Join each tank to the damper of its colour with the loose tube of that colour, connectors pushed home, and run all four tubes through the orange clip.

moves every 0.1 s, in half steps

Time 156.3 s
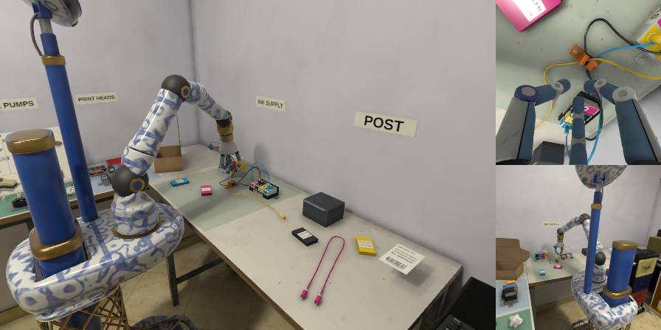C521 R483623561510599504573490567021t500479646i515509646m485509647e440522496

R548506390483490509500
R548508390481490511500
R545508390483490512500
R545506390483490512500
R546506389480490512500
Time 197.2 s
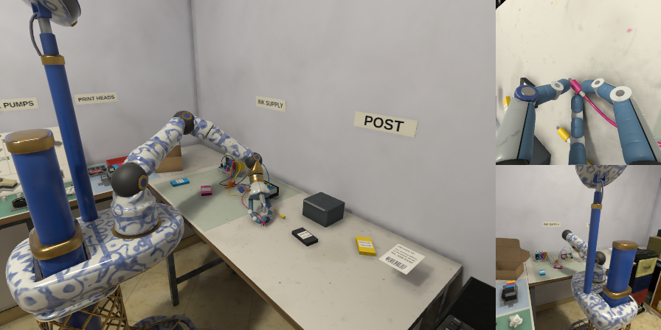C521 R515644487513571430488571569014t500479646i511505646m489505646e436558532

Ri479495489
Ri487499493m514500492
Ri487502494m512503494
Ri488503495m512503495
hold
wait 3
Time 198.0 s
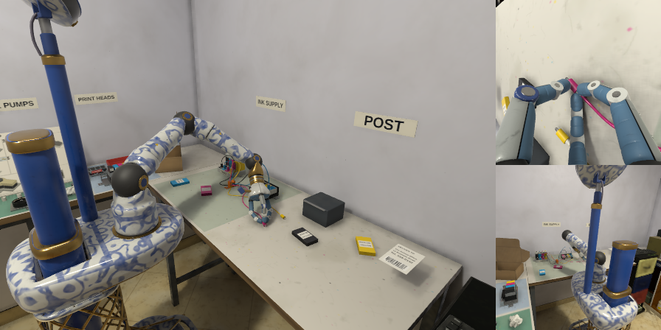C521 R515645487513571430488571569010t500479646i508502643m491502643e436559533

Re505492494
Re519472479
Re530458465
Re535456459
Re536460457
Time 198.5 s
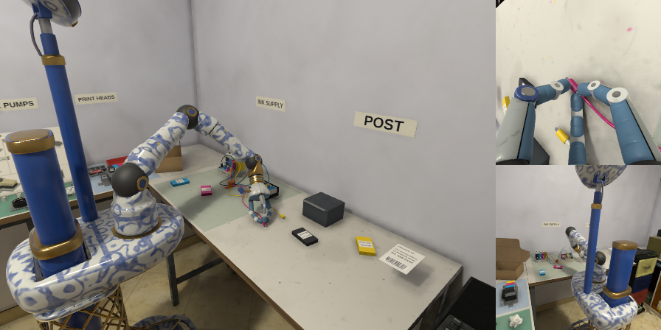C521 R515645487513570430488571569010t500479646i508502643m491502643e441552526

R499498502e533462457
R494476511e514460463
R486454525e490460477
R478446544504500498500e473464489
R476448557510502497500
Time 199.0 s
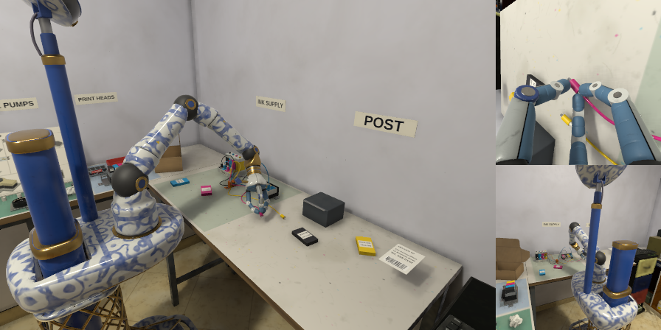C521 R511636494514572432488569571011t500479646i508505644m491505644e442541519

R477452556523508493500
R480460548537512488500
R484470543544514486500
R486476545545516484500
R487482543544518486500
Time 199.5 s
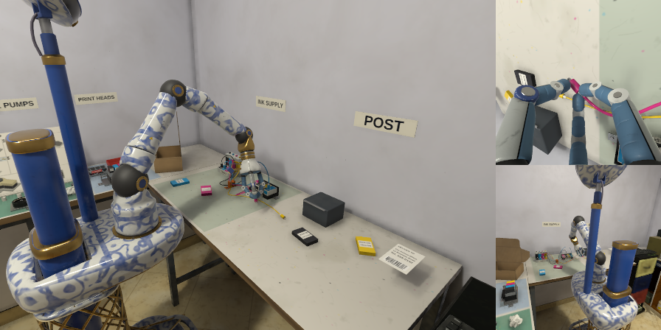C521 R507628508517589459505541591011t500479646i508505644m491505644e434527509

R488486539544518486500
R489488537544520486500
R489488537544520486500
R489488537543520488500
R487488536541522486500
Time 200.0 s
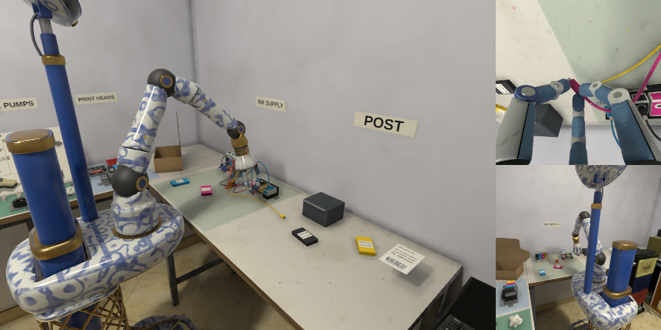C521 R504625519526596492526501596011t500479646i508505644m491505644e429517497

R489490534541522486500
R489490537541522489500
R490492538541524489500
R491496541541524489500
R491498544541524489500
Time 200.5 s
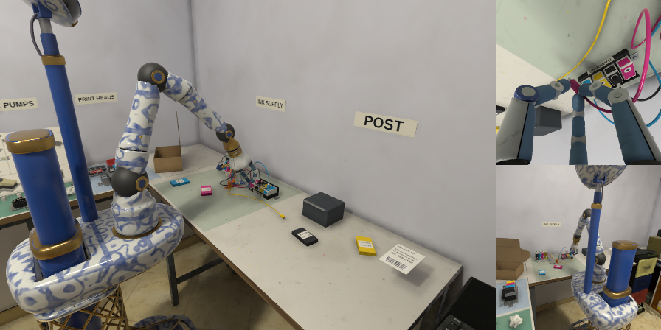C521 R502623531538590521545462581011t500479646i508505644m491505644e424513489

R493502545541524489500
R493502548540524488500
R493502551540524488500
R493504558541524489500
R498504562539520490500
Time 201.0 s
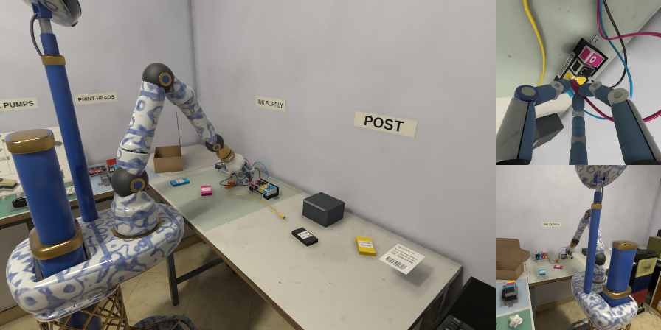C521 R501623545555573540554432550011t500479646i508505644m491505644e430513485

R510504569529514492500
R521506567515506497500e535524530
R525506555
R526504538503500500500
R514502521
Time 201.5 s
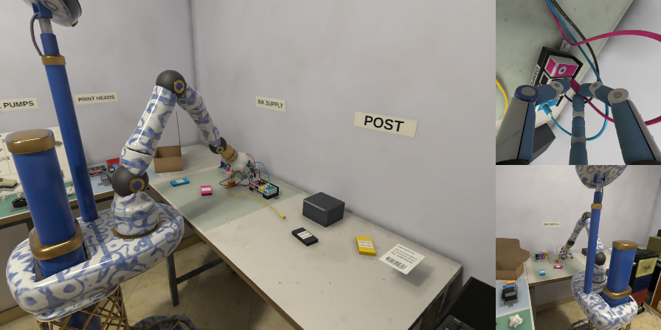C521 R507624559559567544554426539011t500479646i508505644m491505644e437518492

hold
hold
hold
R500510500495498503500
R500518500491498508500
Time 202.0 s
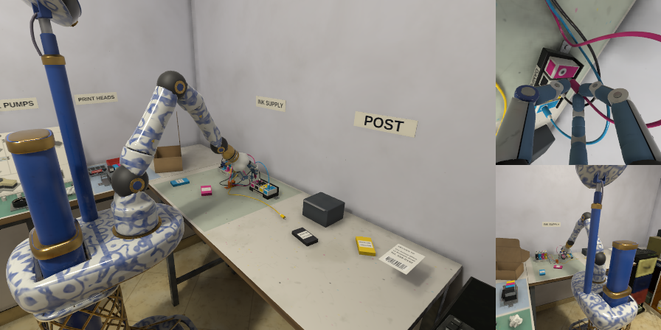C521 R507626559558569543555428542011t500479646i508505644m491505644e438519493

R500518500
R500516500498498503500
R500514500
R500512500
R498510499
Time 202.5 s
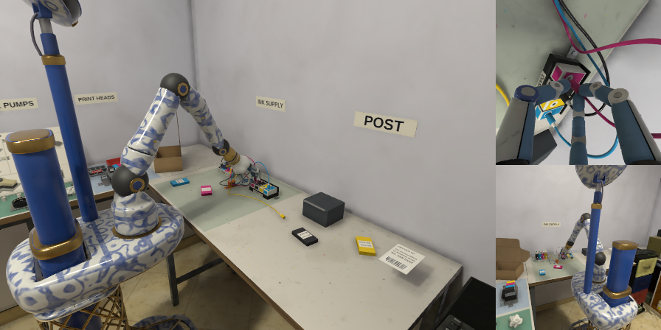C521 R507630560556571543557430543012t500479646i508506644m491506645e439521495

R498510499498500503500
R501510498490502513500
R501508498483500522500
R500504503479500527500
R499502504478500528500
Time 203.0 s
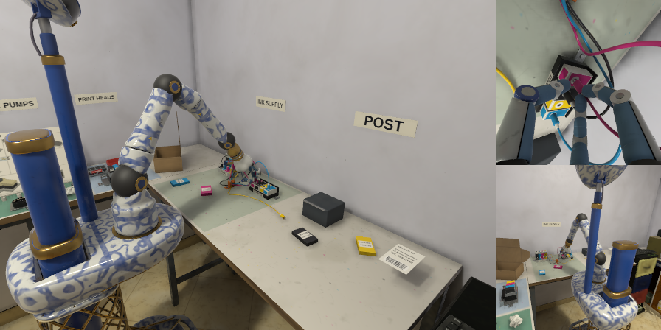C521 R507630559541585532568448552015t500479646i508509645m491510645e428523507

R499500507478500528500
R500502503476500527500
R502504501476500527500
R502506501479500527500
R500506500486500517500
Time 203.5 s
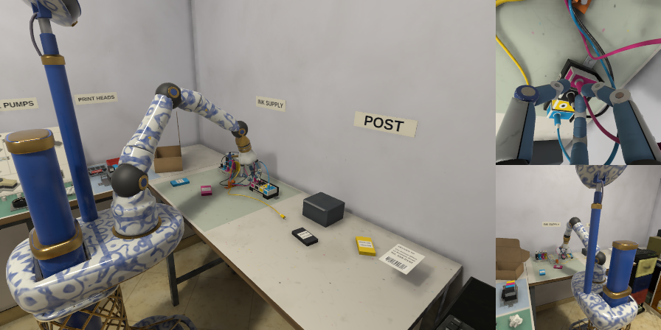C521 R507629559523596517576472558015t500479646i509508645m491509645e428530516

R498508499494500508500
hold
hold
R502512501
R503514505
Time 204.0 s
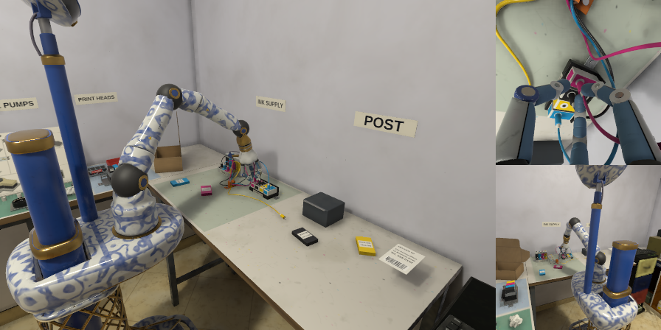C521 R507629559522596516576473558014t500479646i509508645m491509645e429531516

R503518505
R502522504e503514512
hold
R499520502
hold
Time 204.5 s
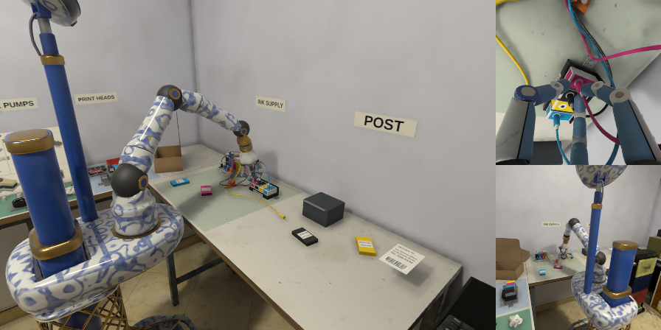C521 R507630560522596516576473558014t500479646i509507645m491508644e429532517

hold
R499522502
R497524500
R497528500
R499532502
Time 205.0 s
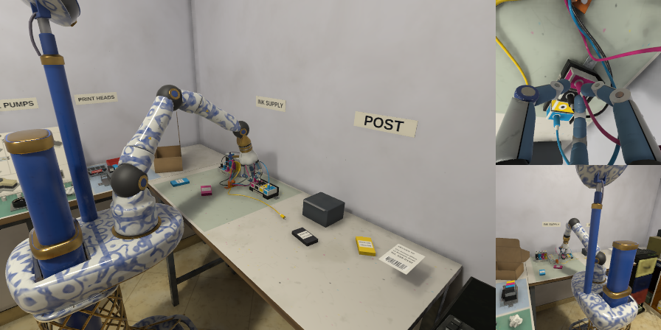C521 R507630560522596517576472558014t500479646i509507644m491509644e429532517

hold
R499530502
hold
hold
R499514502
R497506500
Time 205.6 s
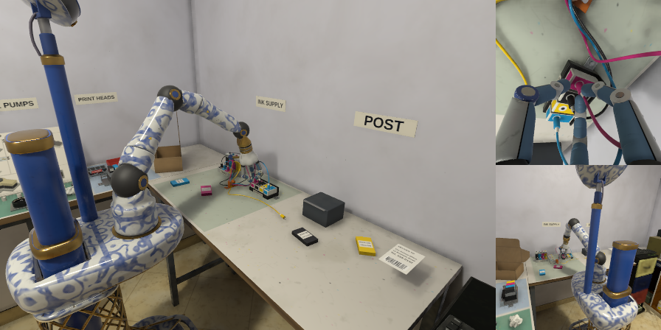C521 R507631560522596516576473558015t500479646i509508645m491509644e429533518

R497498500
R497492500
Ri486496493
Ri484496492m512496494
R500496500i483496491m512497494
Ri483496490
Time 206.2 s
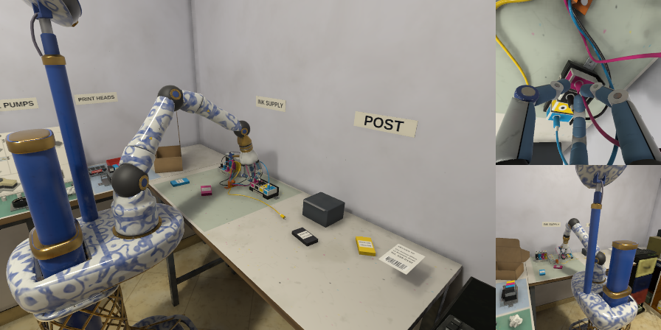C521 R507630560521597516577474559014t500479646i507507645m490508646e429532518

Ri501502498m496503500
R498496499i510506499m494505500
Ri510506499m492506499
Ri512506500m492507500
Ri503500501m497501501
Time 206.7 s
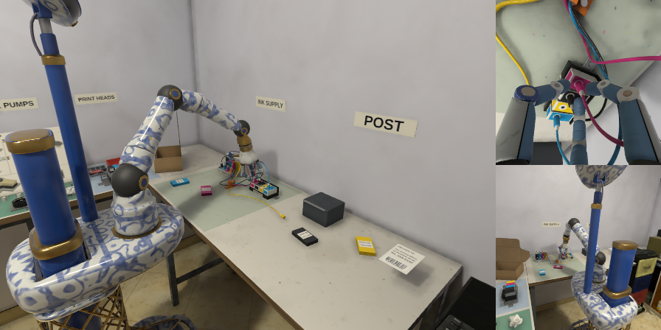C521 R507630560521597516577474559025t500479646i516513644m485511644e429532517

Ri499497502m500498502
Ri497496502
hold
Ri499498501m500498501
Ri499499501
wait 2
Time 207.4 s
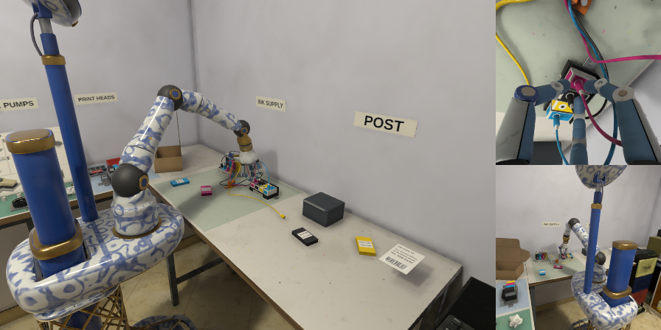C521 R507630560521597516577474559021t500479646i515509647m486510646e429532517

hold
R481484485
R468466470497498500500
R478450457489488501500
R501452453476476504500
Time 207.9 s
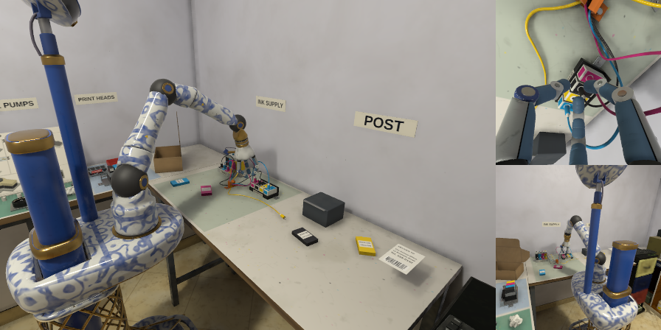C521 R503621551518598509571480567021t500479646i515509647m485509646e425526512

R522474449465466506500
R532498446461458508500
R535512449460456509500
R534516450460456509500
R531518453460458509500e528542529
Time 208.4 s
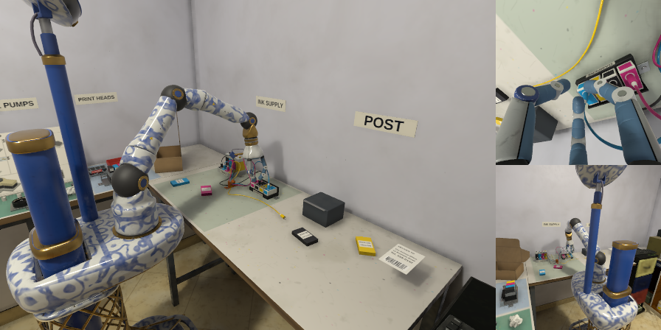C521 R511623537512597480539514591021t500479646i515509647m485509646e434534517

R530518455460458509500
R533518455460456509500
R533518452460456509500
R531518451463456509500
R532518449463456509500
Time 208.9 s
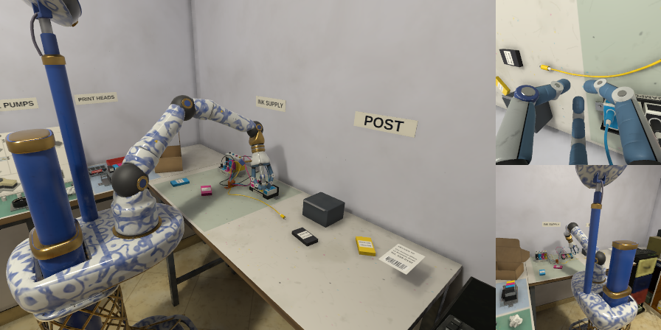C521 R519627524516588455502546589021t500479646i515509647m485509646e439542521

R536520444461456508500
R537524443461456508500
R536528441465460506500
R534532443469466504500e500530520
R526538454482478501500
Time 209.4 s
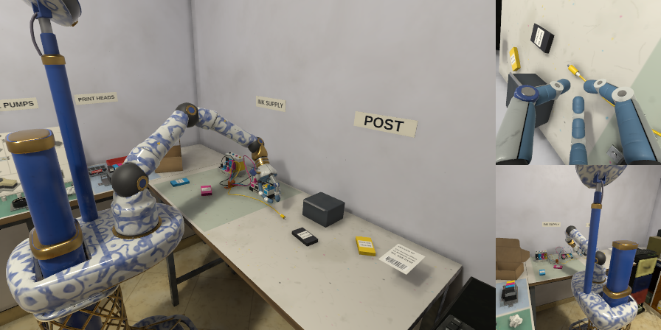C521 R529634508530572437469570565021t500479646i515509647m485509646e441549525

R516540470493490499500
R507526485
R501510496
hold
hold
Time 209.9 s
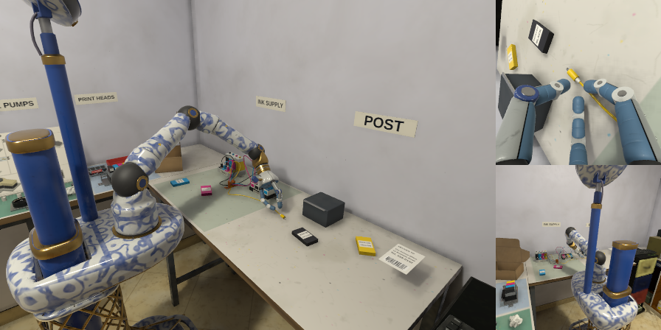C521 R530639505532571437468571563021t500479646i515509647m485509646e442552527

R510504485498504499500
R519512469498506499500
R520518468501506498500
R515520474
R507522485500502500500
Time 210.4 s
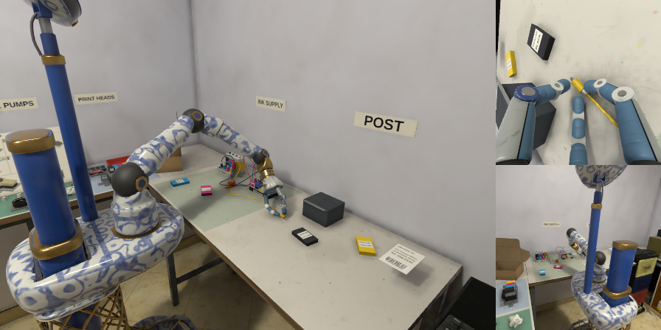C521 R534643499530570436471571564021t500479646i515509647m485509646e447555525

R502520494
R500514500
Ri501505501m499504501
Ri502509502m499508502
Ri502514503m498512503
Ri490504501m510503501
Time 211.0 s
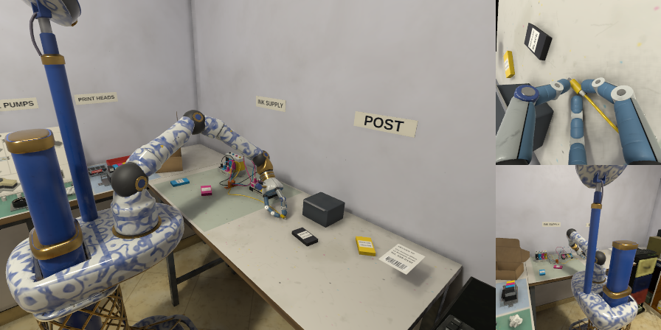C521 R534644499530570435471571564019t500479646i515505645m486506645e447556526

Ri479495490m520494490
Ri480495490m519494490
Ri488499494m511498494
Ri489502496m511502496
Ri490503496m510502496
hold
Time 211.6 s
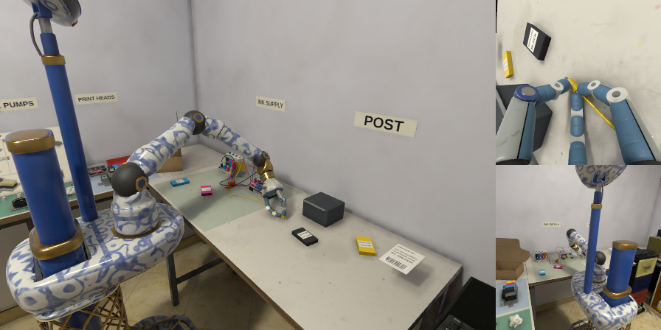C521 R534645499530570435471571564010t500479646i508502644m492502644e448557526

hold
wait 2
R494480508
R484456518
R468446531503500500500
R459448539507502498500
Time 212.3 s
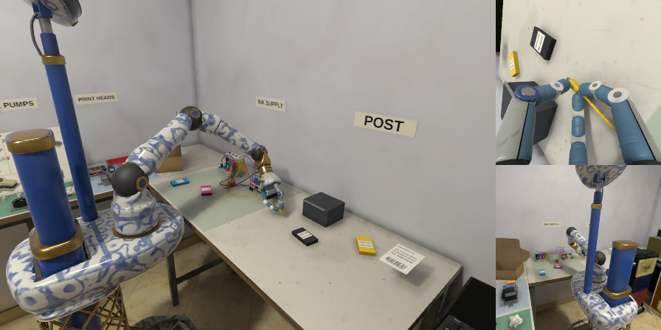C521 R530638503530571436471570565011t500479646i508505644m491505644e443551525

R463458534519510492500
R469468524533516487500
R474474517541518486500e467442471
R476478517541518486500e469444468
R478482518541520486500e476448463
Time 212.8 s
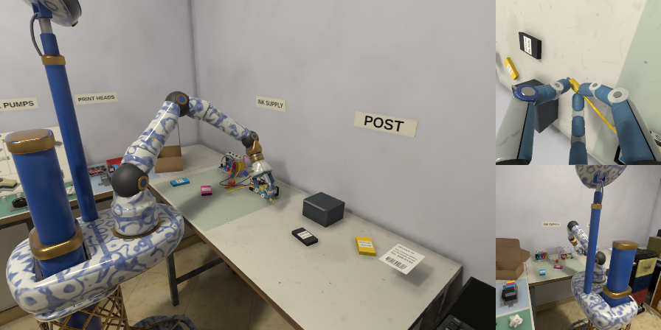C521 R522629511532584457490548587011t500479646i508505644m491505644e432534517

R481484518543520488500e480450461
R482486516541522489500
R484488518541522489500
R482490519541522489500
R482490519541522489500
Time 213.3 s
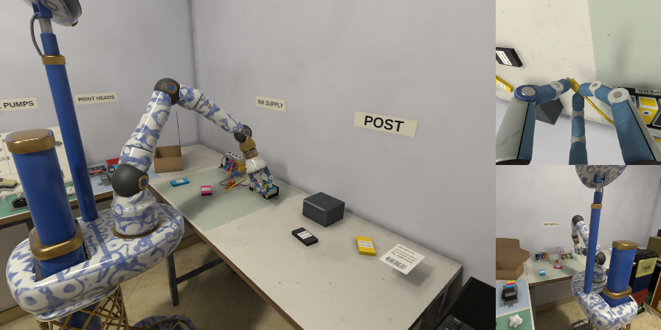C521 R517626516536591482511515598011t500479646i508505644m491505644e428525509

R484490518540522491500
R485492519540522491500
R485492519542522492500
R482492519542522492500
R484494520543524493500
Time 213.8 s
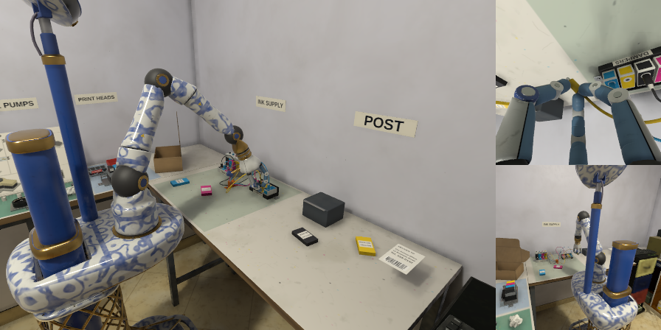C521 R513624522544589509531476592011t500479646i508505644m491505644e426517497

R484496523542522495500
R487496523539520495500
R489496524539520495500
R490498525538520497500
R493498525536518496500
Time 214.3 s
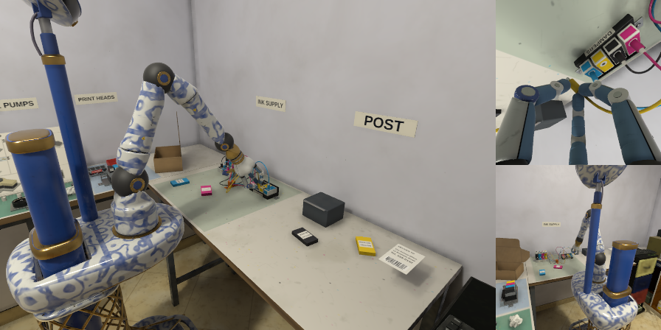C521 R510624529553580530546444569011t500479646i508505644m492505644e432512482

R495498532538516497500
R496498540542516498500e551514461
R506502548538514497500e549520485
R518504555524508498500e548526507
R531506552513504500500
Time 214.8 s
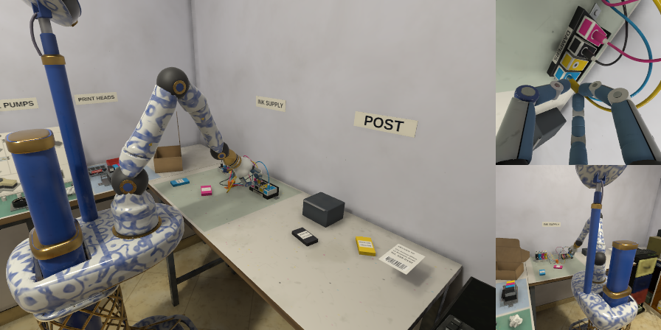C521 R512623541561566544552425541011t500479646i508505644m491505644e445516475

R534506541
R526506528
R513502513
hold
hold
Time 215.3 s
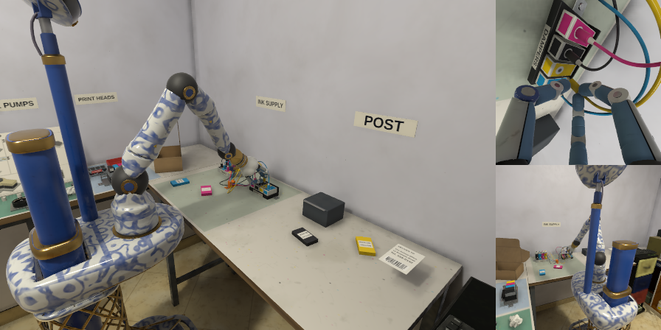C521 R517624547561565546552424539011t500479646i508505644m492505644e449520478

hold
R500502500
R499510502
R497516500
R499518502
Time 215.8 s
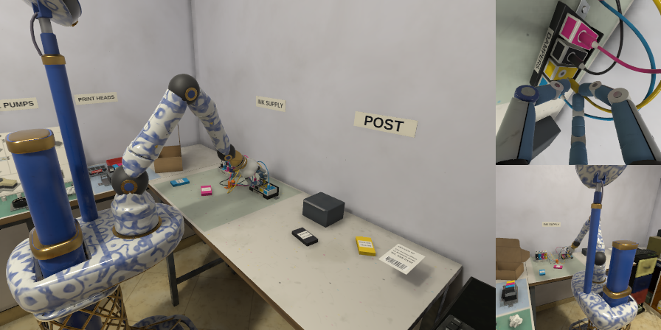C521 R517627547561565546552424539011t500479646i508505644m492505644e450521478

R500518500
R500514500
R500512500
R498510499
R498510499498500503500
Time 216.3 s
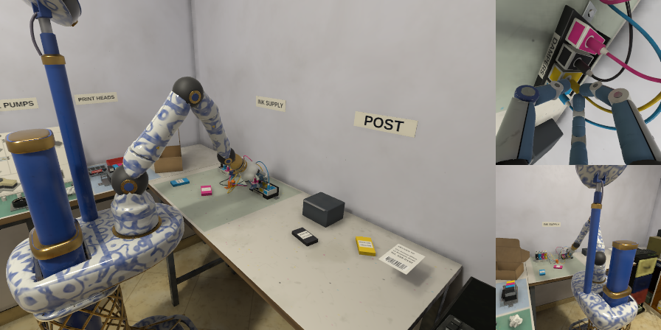C521 R517630547561565546552424539012t500479646i508506644m492506645e453523479

R500508497489500514500
R501504498479500527500
R500504500477500530500
R499500504479500530500
R501500506479500530500e436514598
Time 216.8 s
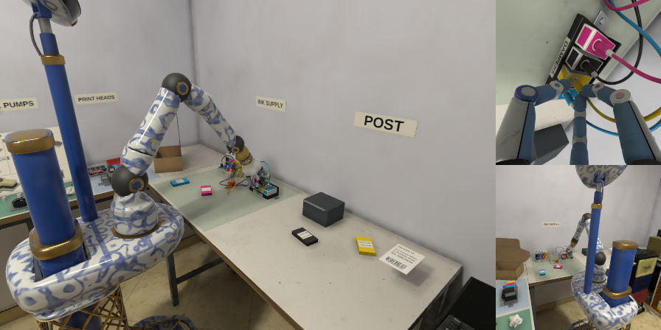C521 R517630547544583534567445550014t500479646i509508645m491508645e442521493

R501498506477500530500
R500500503473500532500
R500502503473500532500
R500504500479500524500
hold
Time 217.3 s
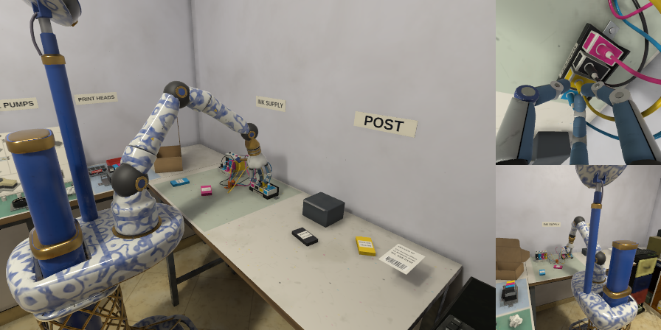C521 R517630547522596516576472558014t500479646i509508645m491508645e437528509

R498506499
hold
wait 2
R500510500
R502514501
R500520503
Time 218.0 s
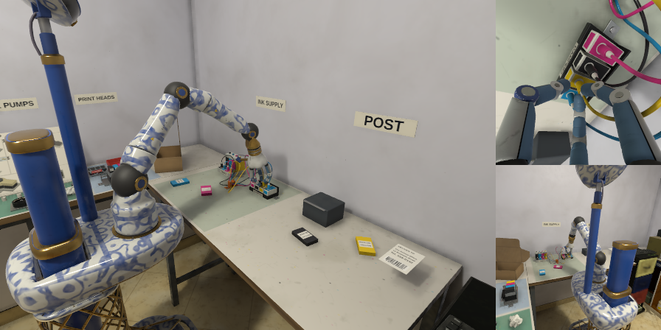C521 R517630547523596516576472558014t500479646i509507645m491508645e438529509

R499524502
hold
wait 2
R499522502
R499524502
R499528502
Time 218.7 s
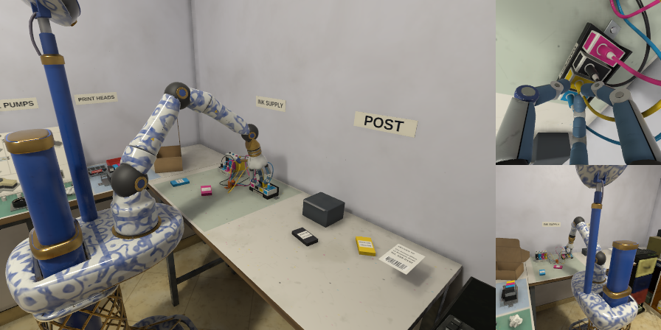C521 R517631547523596517576472558014t500479646i509507645m491508644e438529509

R499528502
hold
hold
hold
R499516502
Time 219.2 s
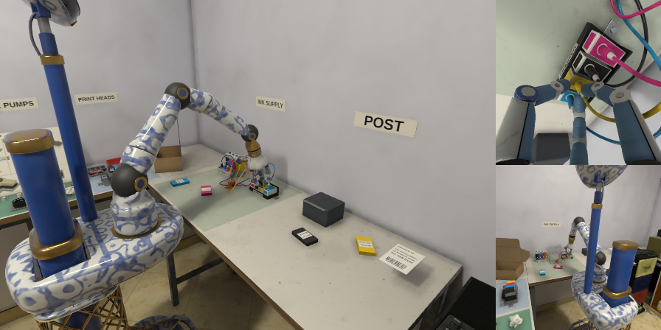C521 R517631547523596517576472558014t500479646i509508644m490508645e438529509

R499508502
R499498502
R497492500
R498492499
hold
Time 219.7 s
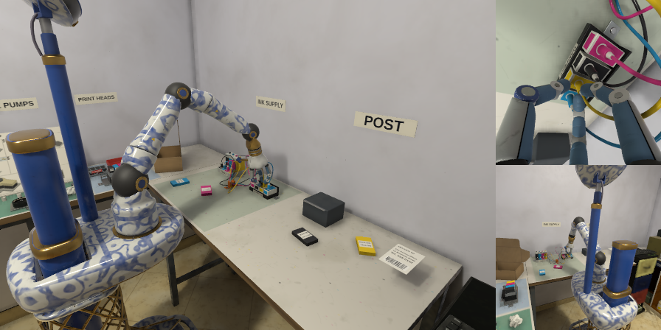C521 R517630547522596516577473558014t500479646i508507645m490507646e438529509

R500494500i487497493
Ri486497493
Ri503503499m494504500
R498496499i510506499m490507499
Rm491507498
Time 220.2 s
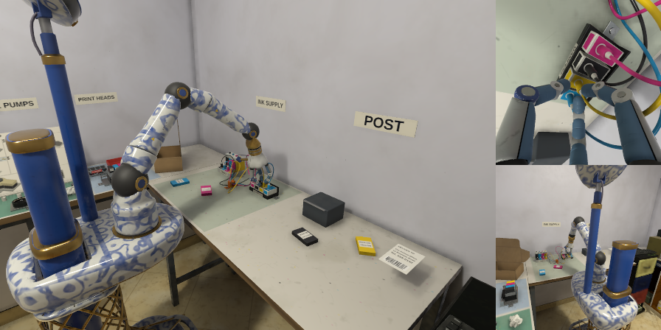C521 R517630547521596516577473558019t500479646i511509643m486509644e438529509

Ri511506500m493505500
Ri504501502m499500502
Ri501499503m501498503
Ri500498503
Ri500498502
hold
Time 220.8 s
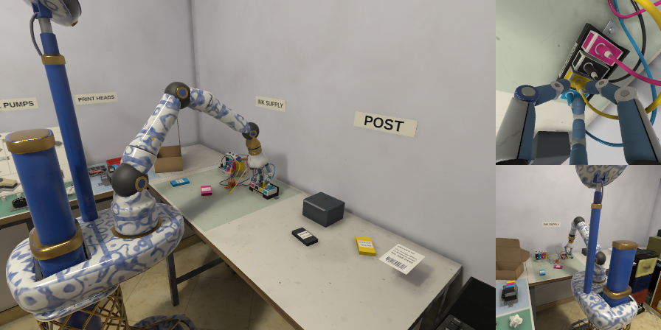C521 R517629547522596516577473558022t500479646i515510646m485510646e438529509

hold
R483488486
R465468473
R455440467
R453422466499498502500
